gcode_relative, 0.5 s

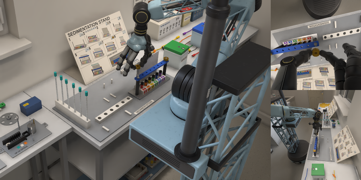R 493 -202 985, 0 0 -100, 26 97 0, 22, tips 0 -24 175, 30 95 176, 0 22 178, -30 95 176. Camera -419 969 1952, 49 -63 -60, -76 -65 6

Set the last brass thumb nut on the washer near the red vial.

G91 G1 X-2.4 Y-0.5 Z-8.0 A0.0 B0.0 C0.0 S7.6
